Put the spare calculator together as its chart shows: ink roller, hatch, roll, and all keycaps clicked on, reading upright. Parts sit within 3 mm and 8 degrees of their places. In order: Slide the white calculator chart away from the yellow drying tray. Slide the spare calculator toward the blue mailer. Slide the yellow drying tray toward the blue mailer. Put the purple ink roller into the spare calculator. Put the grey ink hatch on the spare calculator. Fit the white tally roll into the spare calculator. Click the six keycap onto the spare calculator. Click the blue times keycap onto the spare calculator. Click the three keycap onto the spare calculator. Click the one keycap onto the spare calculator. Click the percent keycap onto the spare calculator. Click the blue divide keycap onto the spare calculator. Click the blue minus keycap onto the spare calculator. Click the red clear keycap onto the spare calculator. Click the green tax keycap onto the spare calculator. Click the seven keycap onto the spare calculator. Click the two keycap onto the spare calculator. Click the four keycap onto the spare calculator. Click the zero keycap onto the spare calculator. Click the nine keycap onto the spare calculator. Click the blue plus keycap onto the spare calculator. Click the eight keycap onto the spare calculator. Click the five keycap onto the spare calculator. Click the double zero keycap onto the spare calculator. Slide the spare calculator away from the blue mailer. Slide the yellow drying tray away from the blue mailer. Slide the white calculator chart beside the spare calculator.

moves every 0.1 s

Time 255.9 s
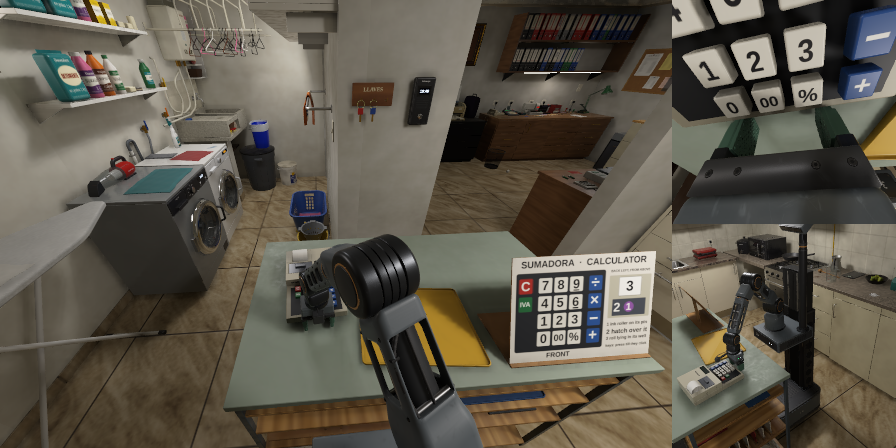C535 R487672360501600499599499516071e515563308

R495499526
R497499517
R497499514
R496499515
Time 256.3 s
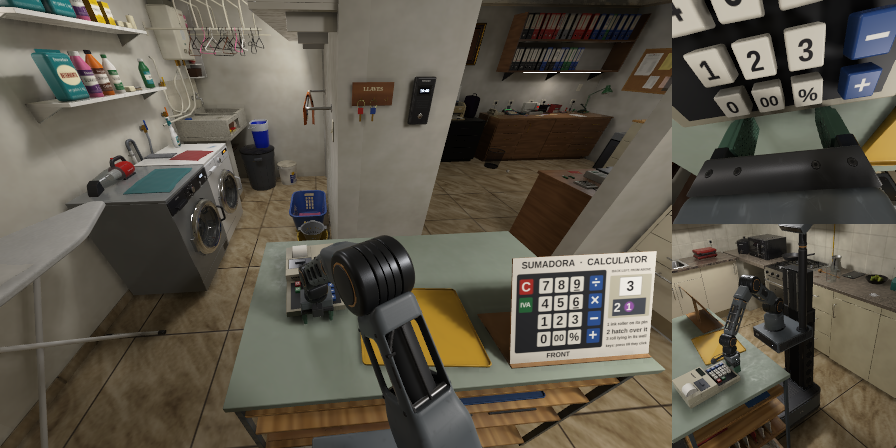C535 R486672364501600499599499516071e514565311

R496500516
R497500516
R498501514
R498502509
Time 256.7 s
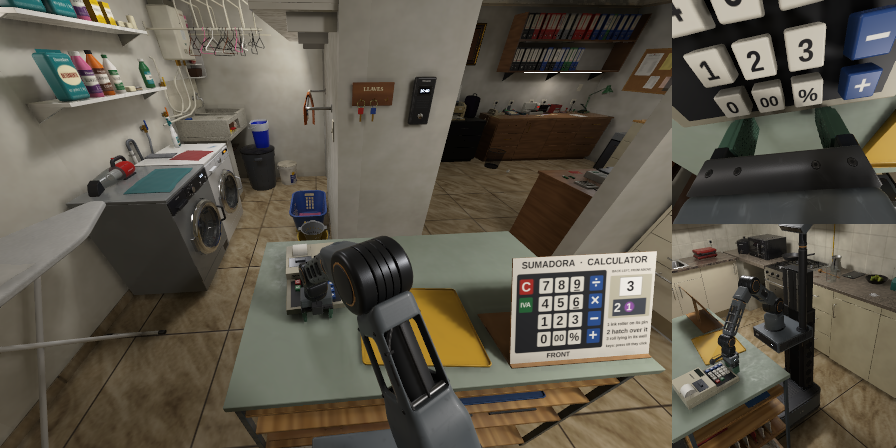C535 R486672366501600499599499516070e514566312

R499502505
R499502503
R499502502
hold
R500502502
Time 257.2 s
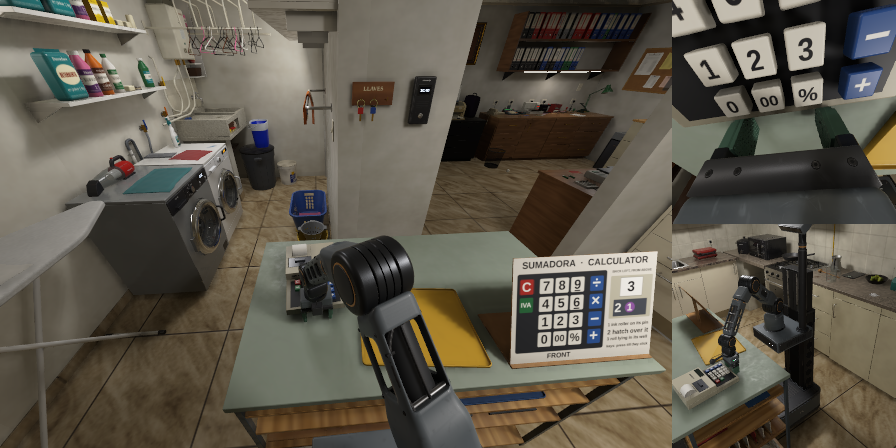C535 R486673365501600501599499516070e514565311

R499502502
hold
R499499501500500500460
R500492500500500500460
R500484498500500500460
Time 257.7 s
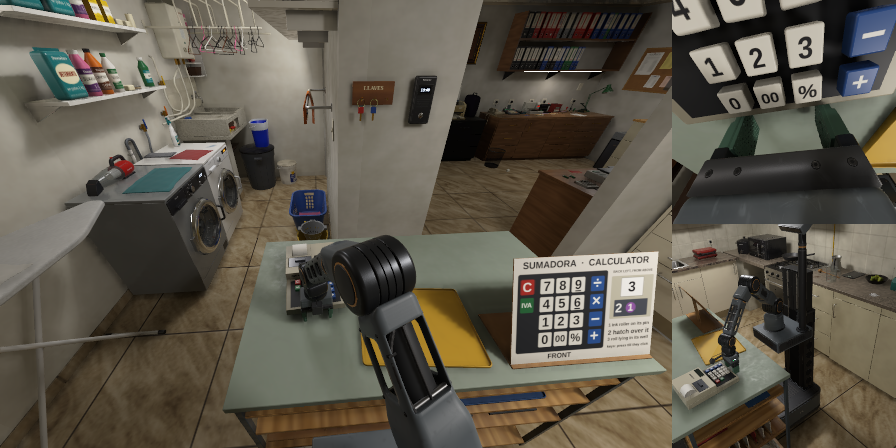C535 R486670365500600501599500516066e515565310

R500478496
R505481493499503500460
R519491489499511500465
R534499484500521500500
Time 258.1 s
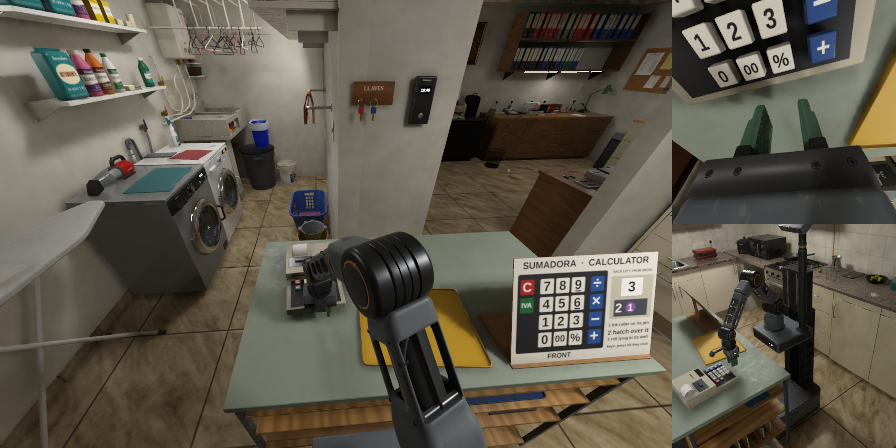C535 R491665361500600500600500504030e518560305

R546502478500529500500
R553502475500533500500
R556503473500536499500
R557503473500537499500
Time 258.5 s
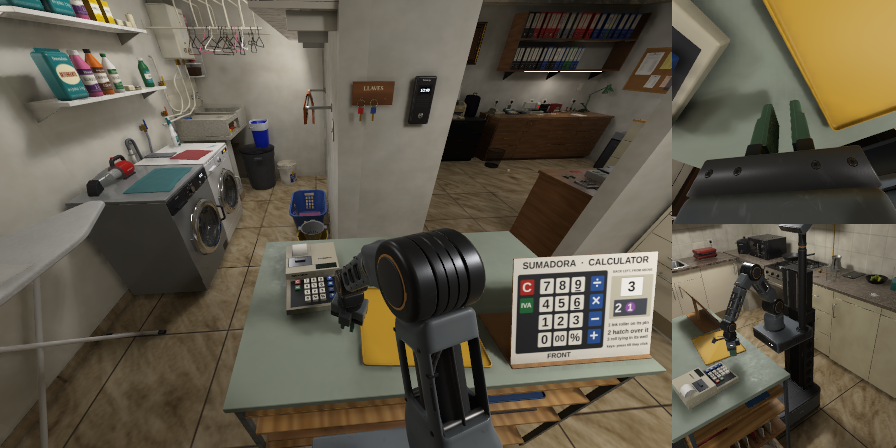C535 R514666351500600500590500456018e528553299

R557503473500536500500
R558503473500536500500
R558503473499536499500
R557503473499536499500
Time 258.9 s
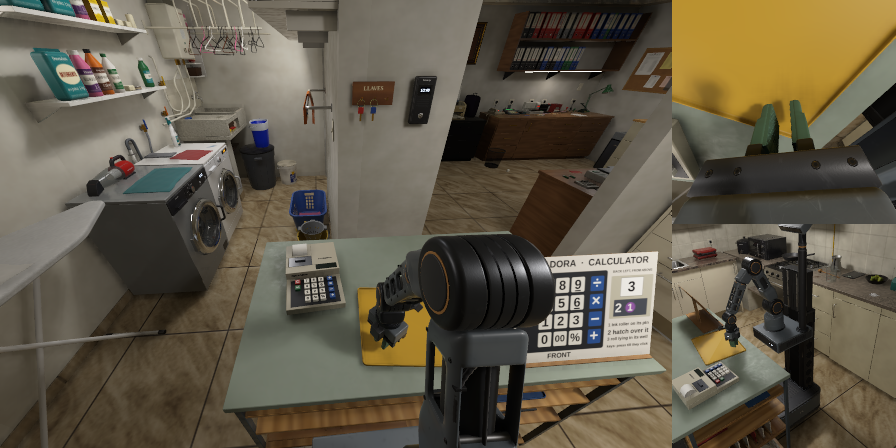C535 R539667339500600500554500416018e539548292

R557503473500536499500
R554503474500534499500
R546502478500529499500
R536502484500523499500
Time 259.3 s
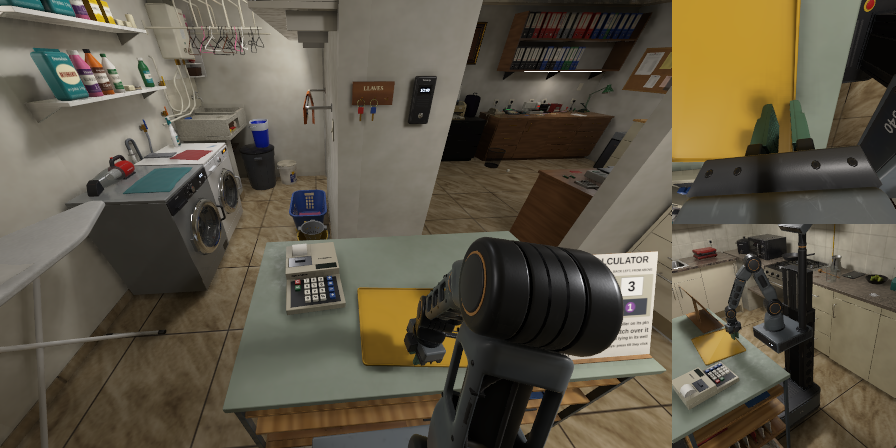C535 R560668329500600501510501401018e547546286

R525501489499516499500
R515501494499509499500
hold
hold
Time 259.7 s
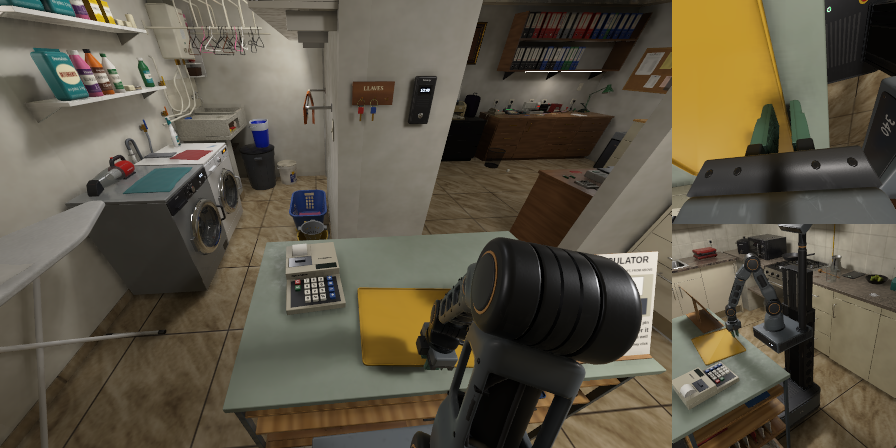C535 R565669326500600500498500400018e550546286

R500500500500500500500
hold
hold
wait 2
R500505501
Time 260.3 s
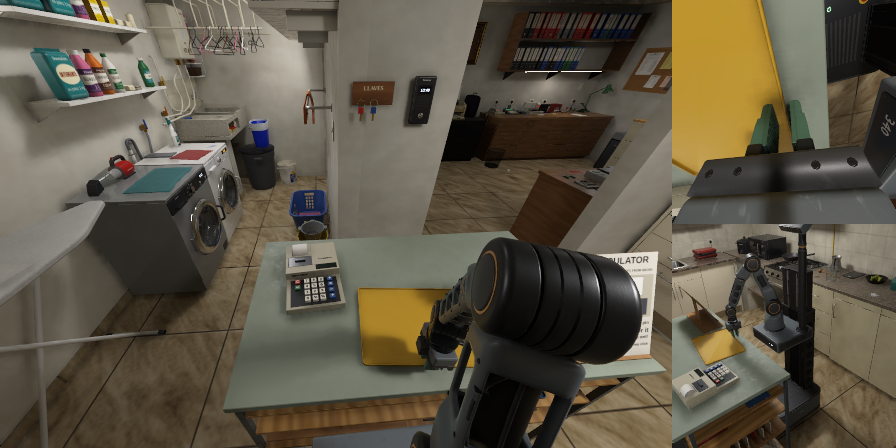C535 R565669326500600500498500400018e550546286

R500510501
R500512501
R500510500
R500506500
